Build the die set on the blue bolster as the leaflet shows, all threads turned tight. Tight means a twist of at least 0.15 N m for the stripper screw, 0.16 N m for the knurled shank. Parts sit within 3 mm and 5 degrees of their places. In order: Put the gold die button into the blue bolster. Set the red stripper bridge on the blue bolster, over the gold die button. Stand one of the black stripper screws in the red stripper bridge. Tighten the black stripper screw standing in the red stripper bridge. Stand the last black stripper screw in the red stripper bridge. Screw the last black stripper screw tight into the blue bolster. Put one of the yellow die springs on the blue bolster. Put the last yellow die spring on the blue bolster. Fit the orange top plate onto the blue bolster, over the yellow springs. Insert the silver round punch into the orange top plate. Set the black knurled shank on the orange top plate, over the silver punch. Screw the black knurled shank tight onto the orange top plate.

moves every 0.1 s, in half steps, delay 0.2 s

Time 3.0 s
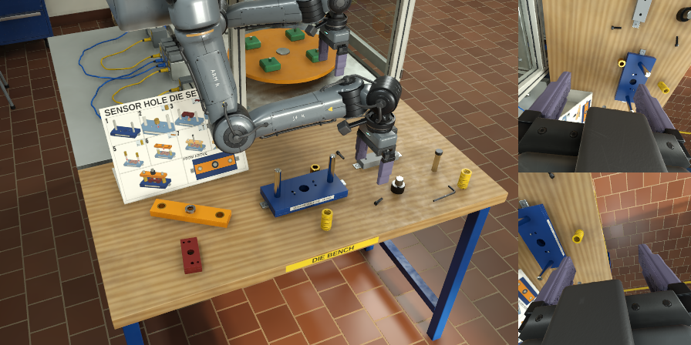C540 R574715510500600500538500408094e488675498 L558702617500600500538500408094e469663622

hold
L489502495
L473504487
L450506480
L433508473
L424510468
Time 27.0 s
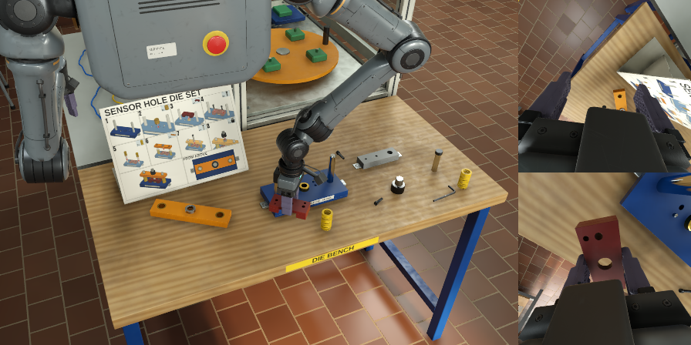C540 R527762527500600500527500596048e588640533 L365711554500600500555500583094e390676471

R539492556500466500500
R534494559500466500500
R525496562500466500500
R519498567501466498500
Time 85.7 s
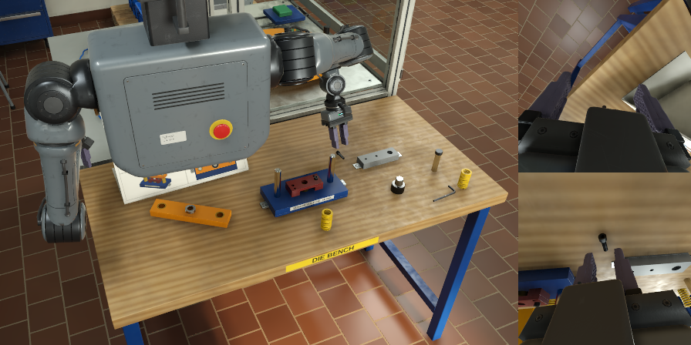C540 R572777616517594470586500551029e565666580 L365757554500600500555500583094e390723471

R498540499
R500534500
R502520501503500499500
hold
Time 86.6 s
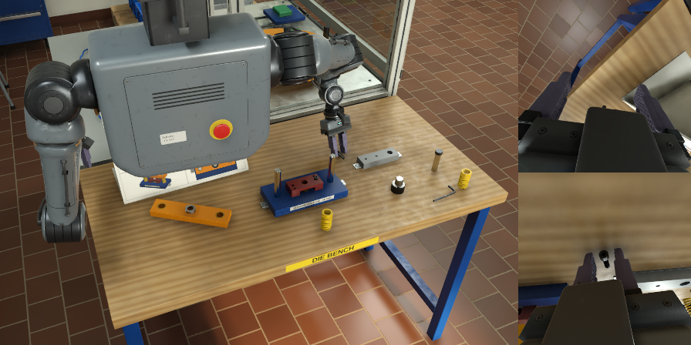C540 R572786615518594471586499551029e560672580 L365757554500600500555500583094e390723471

hold
hold
hold
hold
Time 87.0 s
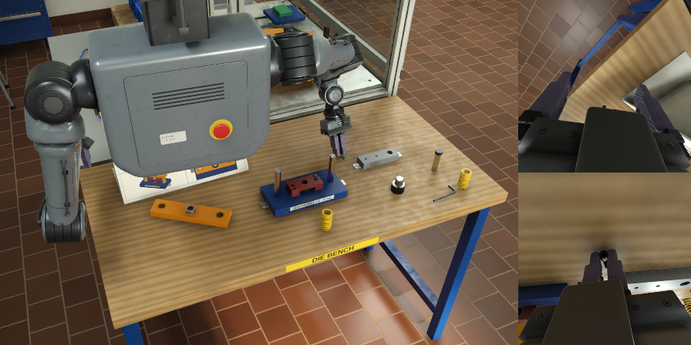C540 R572786615518594471586499551012e559672580 L365757554500600500555500583094e390723471

R498476499502498501500
R497450497505496504500
R495438494514494510500
R489440488521490515500
R481446480526486518500
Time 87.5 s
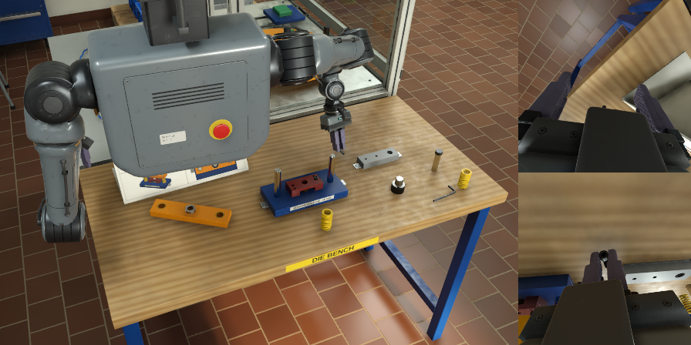C540 R571777615515596477584499554012e572663576 L365757554500600500555500583094e390723471

R474452475527484521500
R470460468526484523500
R466468462526484523500
R463474457526484525500
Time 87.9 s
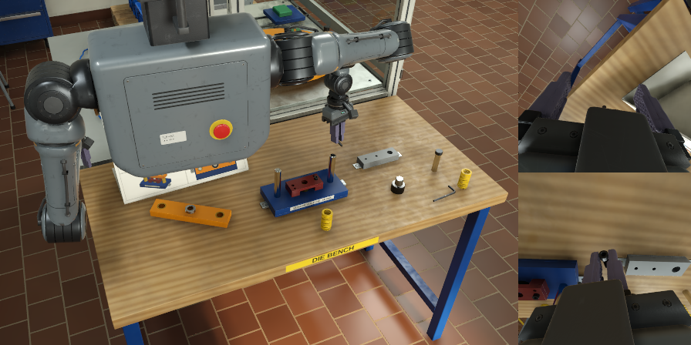C540 R566766610503600498578499563012e591652558 L365757554501600500555500583094e390723471

R463476457524484524500
R462482455524484524500
R460486454523484526500
R460490452523486528500
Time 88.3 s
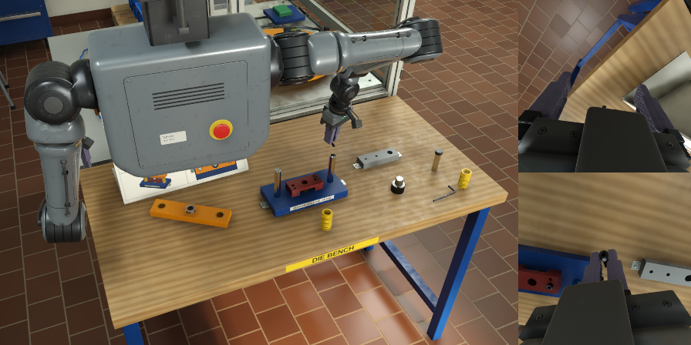C540 R558760600484597516570499571012e600643542 L365757554500600500555500583094e390723471

R461490450523486528500
R461492450523484528500
R461492450521484527500
R462494448520484529500
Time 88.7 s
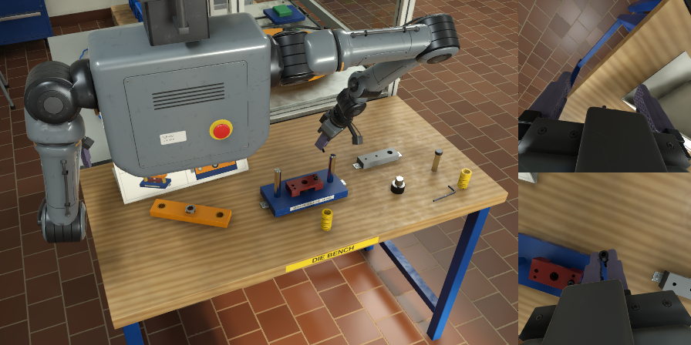C540 R549758590463588530562500579012e603637532 L365757554500600500555500583094e390723471

R462494448520484529500
R462494448518484529500
R461494450518486531500
R461496450518486531500
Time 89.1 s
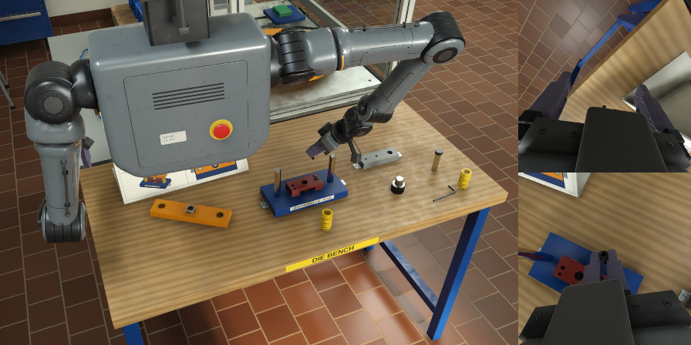C540 R541756578441572536552500586012e604636530 L365757554500600500555500583094e390723471

R462500446516484530500
R463510444514486529500
R463522444513488527500
R472534462507492517500
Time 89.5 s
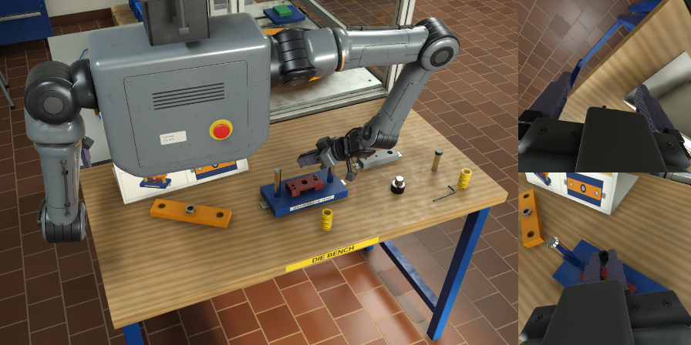C540 R532757566423552536542500591012e602645536 L365757554500600500555500583094e390723471

R486540483504496508500e485556516
R497528497e490536505
hold
hold
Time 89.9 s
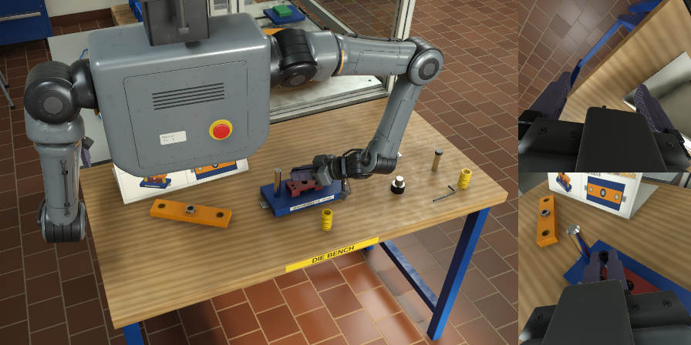C540 R528764560417544534538500593012e598657542 L365757554500600500555500583094e390722471

hold
R502508501498502499500
R502518501499502502500
R500518500
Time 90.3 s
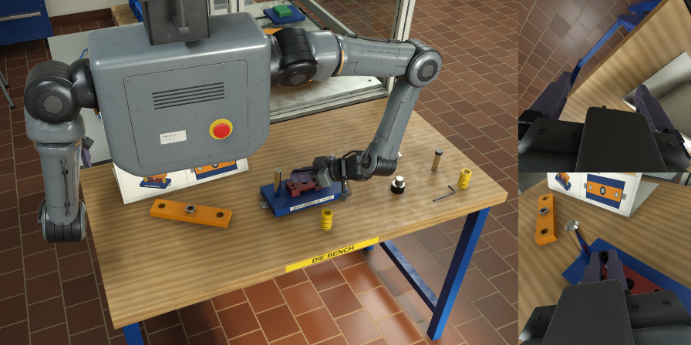C540 R529764561417544535539500592012e598658542 L365757554500600500555500583094e390722471

R500516500
R501516503
R499516502
R500510500
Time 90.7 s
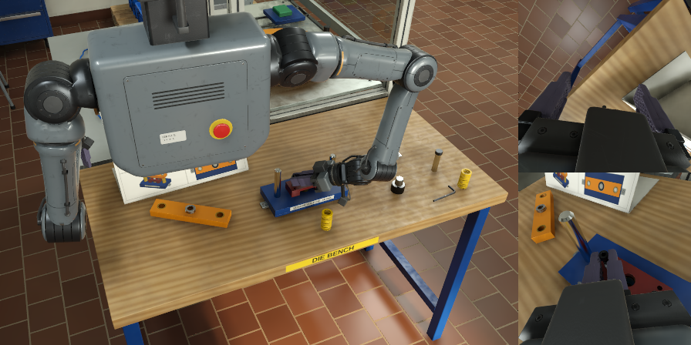C540 R529768561417543535539500592012e596662543 L365757554500600500555500583094e390722471

hold
hold
R500500500500500500508
R500500500499500497500
R500502500496500492500
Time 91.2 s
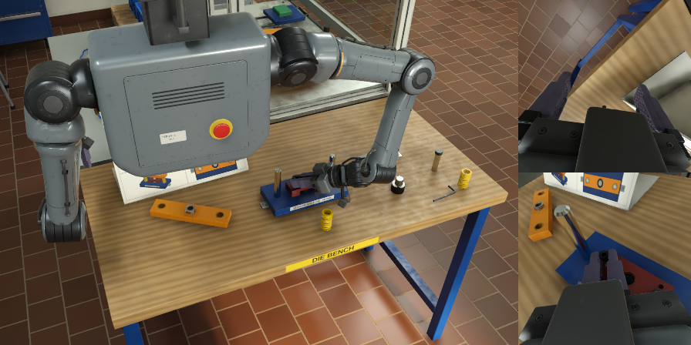C540 R529770561417543535539500592012e596664543 L365757554500600500555500583094e390722471

R502502501494500486500
R503502499491500476500
R504502499487500469508
R504502499485500466500
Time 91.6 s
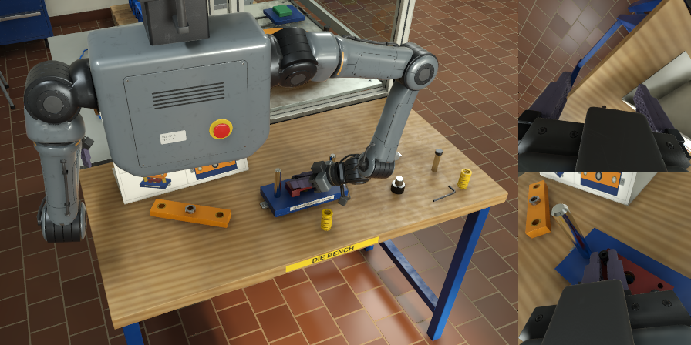C540 R529770561423554533539500592013e598658542 L365757554500600500555500583094e390722471

R503502499485500466500
R503502499485500466500
R503502499485500466500
R503502499485500466500
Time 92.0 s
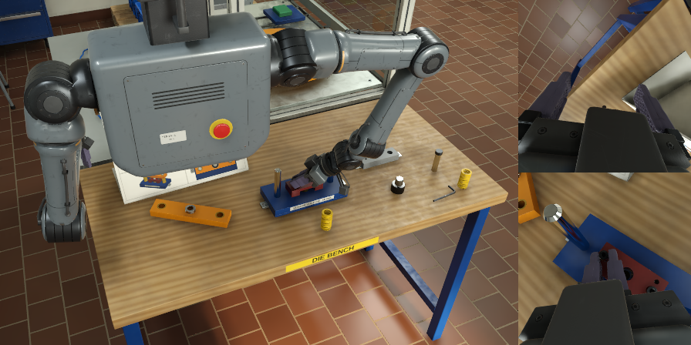C540 R530771561440575526539500592013e601648539 L365757554500600500555500583094e390722471

R503504499485500466500
R501506498483500466500
R501504498483500466500
R502504501485500466500
